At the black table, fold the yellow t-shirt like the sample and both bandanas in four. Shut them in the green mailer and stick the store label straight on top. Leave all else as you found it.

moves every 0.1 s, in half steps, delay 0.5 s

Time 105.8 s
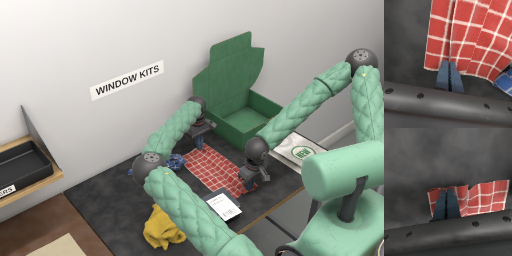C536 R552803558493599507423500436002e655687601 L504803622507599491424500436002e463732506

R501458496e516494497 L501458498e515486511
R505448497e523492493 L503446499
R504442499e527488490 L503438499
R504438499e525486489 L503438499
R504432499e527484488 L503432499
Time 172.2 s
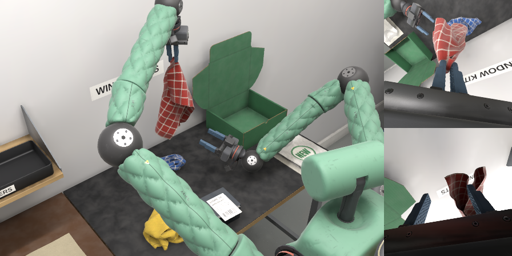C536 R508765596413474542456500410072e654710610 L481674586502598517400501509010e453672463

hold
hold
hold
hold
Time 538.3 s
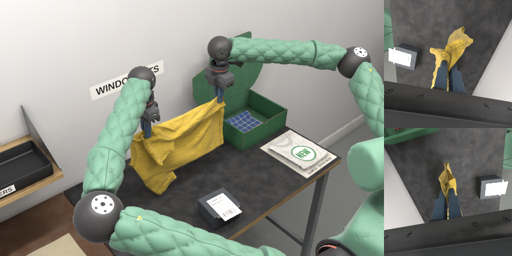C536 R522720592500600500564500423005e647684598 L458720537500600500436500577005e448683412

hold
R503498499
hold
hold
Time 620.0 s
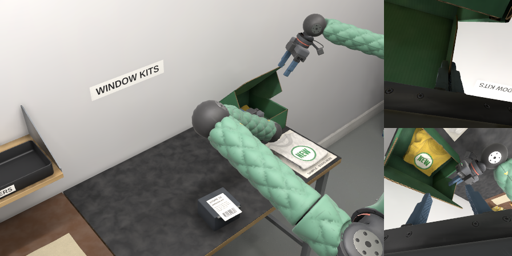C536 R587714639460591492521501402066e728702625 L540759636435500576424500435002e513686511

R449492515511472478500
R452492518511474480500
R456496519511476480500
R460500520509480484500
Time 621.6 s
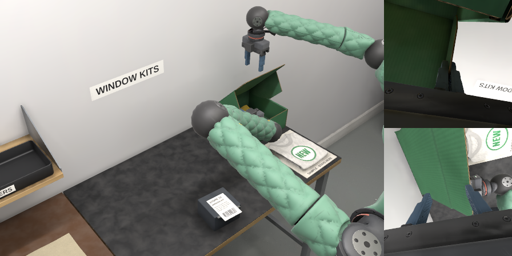C536 R561716650501600500565499424066e682689625 L540759636435500576424500435002e513685511

R497516503499502502505
R497520501499502502500
R501520498
R504518493
R506518489
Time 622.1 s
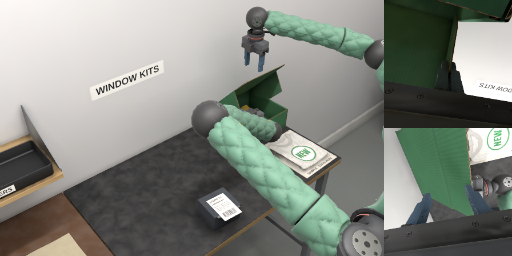C536 R560717651501600501565500424066e681690625 L540759636436500576424500436002e513685511

R506518487
R509520486
R508522488
R506524489e499514504
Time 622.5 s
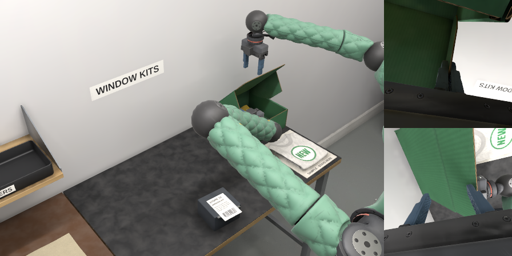C536 R561723651500600500564500423071e682693626 L540759636435500576424500435002e513685511

R505526491
R505526491
R503528492
R501526496
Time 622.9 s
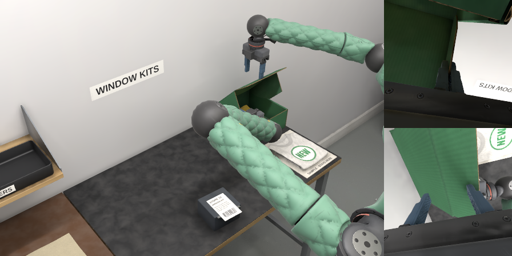C536 R562726649500600500564500424071e685695627 L540759636435500576424500435002e513686511

R499526497
R498526499
R496526501
R495526503
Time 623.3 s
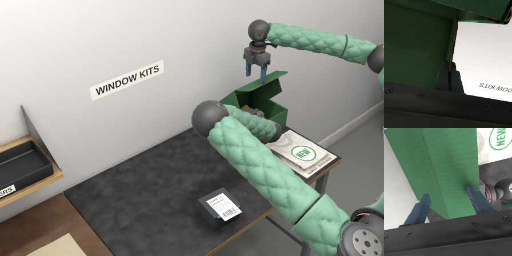C536 R563731648500600499564499423071e686696627 L540759636436500576424500436002e513685511

R492524504503500503500
R492522506
R489520509
R485518512503500503500e479510499
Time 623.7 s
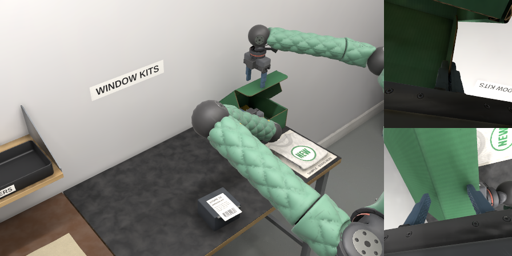C536 R563736648500600499564499424072e687699628 L540759636436500576424500436002e513685511

R486516510e479510499
R489510507
R492504504
hold
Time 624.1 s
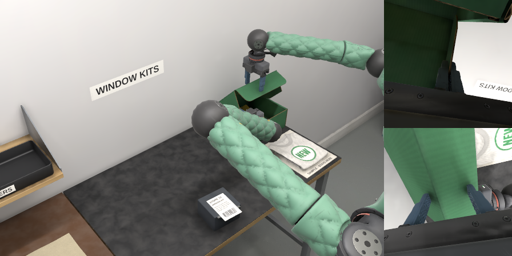C536 R562740649500600500565500424072e686701628 L540759636435500576424500435002e513685511

hold
hold
L499496496500500500500
hold
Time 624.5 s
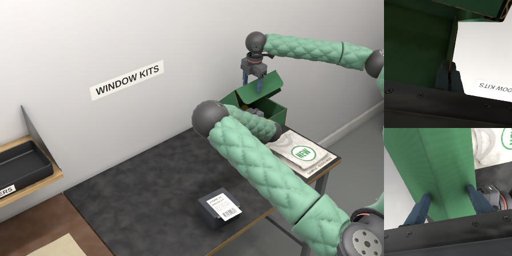C536 R560743652499600501565501424072e685702628 L539759637435501576424500435002e513685511

hold
hold
R499500497502502501497 L501496496503500499510
R499500497500502500500
R497500495499500497500
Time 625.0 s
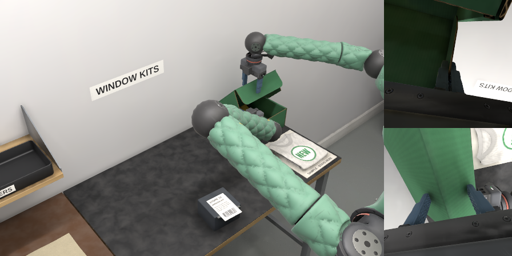C536 R560743652499600501565501424072e685702628 L539759636435501576424499435002e513685511

R497502495497500497500 L501496498501500498518
R497502495497500497500
R501502498497502497503 L499498497500500500505
R501502498497502497500 L504498493
L511496487503500499503
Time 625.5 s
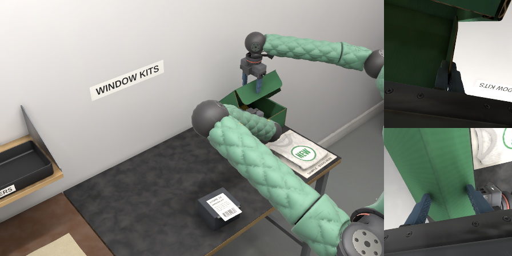C536 R560743652500600501564501424070e684702628 L539759636435500576424500435012e513685511

R499502497 L522494471e499506502
L532494456
R499500496 L541494446e500498500
R501500496503500503500 L540492442499500502505e502494501
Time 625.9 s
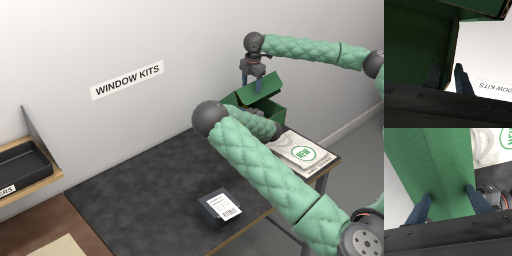C536 R560744652502600498564497423073e683702628 L540759636435501576424500435030e513685511

R502504494507500504500 L533490446491502508500e507482498
R504508493508500507497 L524492447484504516500e508472494
R506514489511500510500 L514490444480506521500e508464488
R508520488513500511500 L506486439478506522505e495472477
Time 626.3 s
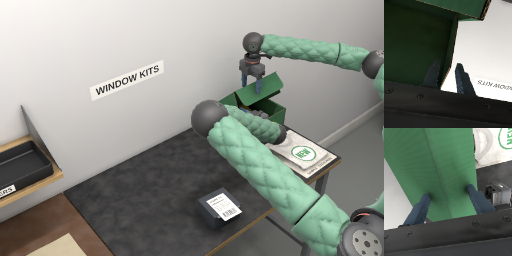C536 R560744652502600497564497423073e683702628 L546759629435501576424501435029e513684510

R508522488513500511500 L499486439476506522500e483478467
R508522488513500511500 L494488441476506522500e474488464
R506520487511500510500 L490490448477506524500e470500465
R505518491511500510500 L488490454477504524500e465510465
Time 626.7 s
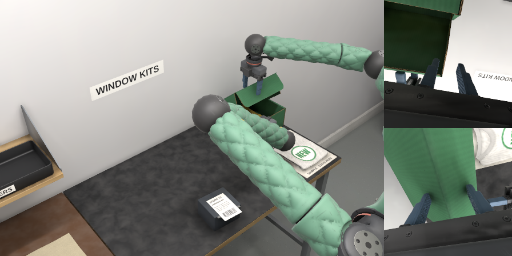C536 R561746650498600503564503423070e687703629 L551757618438501578422487438034e514676507

R504518493511500510500 L488492454477504524500e462514462
R505516491511500510497 L489490456478506522500e463512460
R507516492510500509500 L487492456478506522500e463512458
R505516491510500508500 L485492457478506522500e464512456
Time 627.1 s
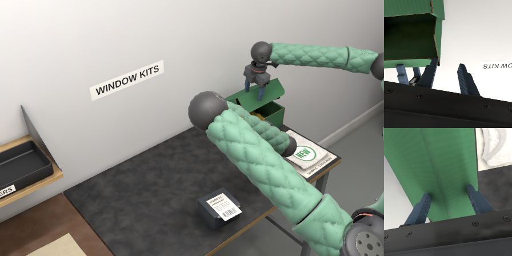C536 R563751648491599511563515424070e693705629 L550755606441505580424465446039e509671499

R504516493512500508500 L482494460478506522500e463516454
R503514492511500510500 L478492463479506520500e466516455
R504512493508500507500 L480494470481506519500e471514461
R502508494504498506500 L486496479487504513500e479512474
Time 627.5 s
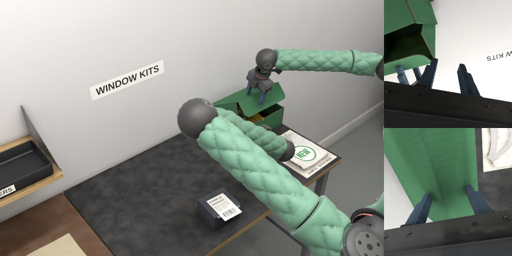C536 R564755647484597519562525425067e699707630 L548754597443508582430444456039e502671490

R501504496503498503500 L491498489494502506500e489512490
Le496510501
hold
hold
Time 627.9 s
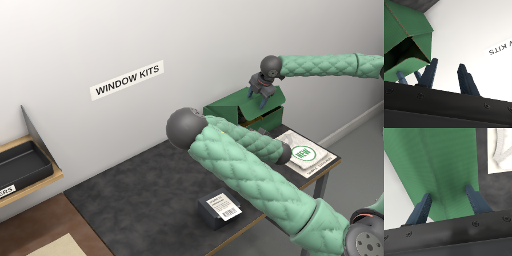C536 R565758646479594526560534428067e703709630 L543753590445512583439427470039e495673480

hold
hold
hold
R497498501
R495498503500500500503
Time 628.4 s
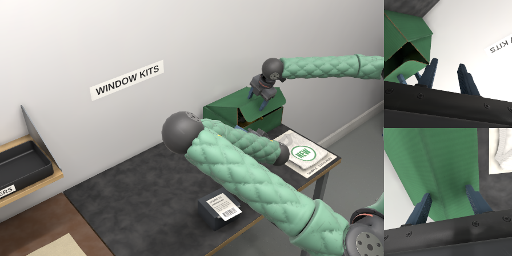C536 R565759646478594527560535428067e704709630 L543753589445513583440426471039e494673478

R494500506
R491500508
R491500510500500500500
R489500509
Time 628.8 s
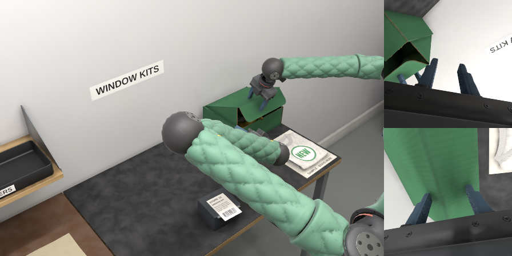C536 R565759646478594527560535428067e704709630 L543753589445513583440426471039e494673478

R488500511502500501500
R489500509504500501500
R489502509505500504500
R491504510508500507496
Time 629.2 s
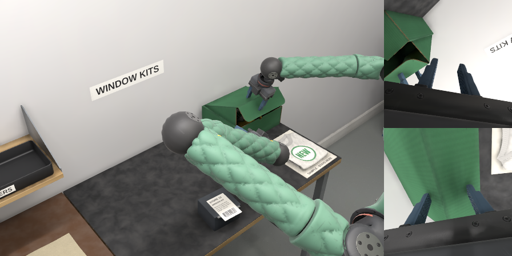C536 R563760648478594526561534428070e702710630 L543753589445513583440426471039e494673478

R491504510510500509500
R491504508510500509494
R492502506510500508500
R492502504508500507500
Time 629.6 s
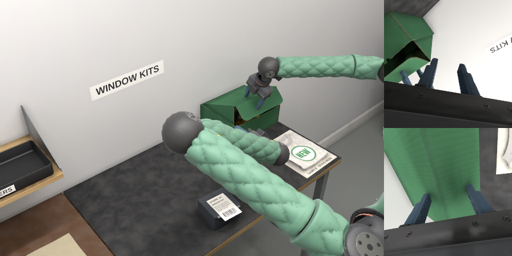C536 R561760650477593527560536429071e700710630 L543753589445513583440426471039e494673478

hold
hold
hold
R494498498503500503500
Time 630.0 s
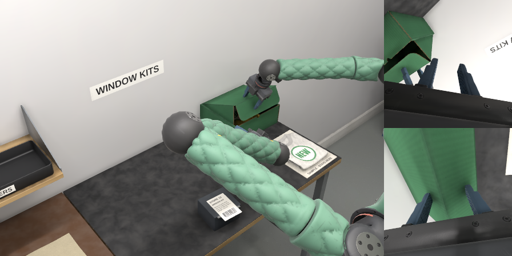C536 R560761653472590533558543431065e701712630 L543753589445513583440426471039e494673478

R492498499505500504500
R491500501506500506500e489504501
R491502503510500509497
R493504502510500509500
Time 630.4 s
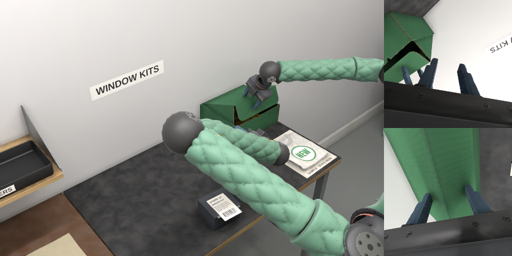C536 R560762653471589535557545432065e702712630 L543753589445513583440426471039e494673478

R496508501510500509500
R497510501508500507500
R500510500506500506500
R499506497
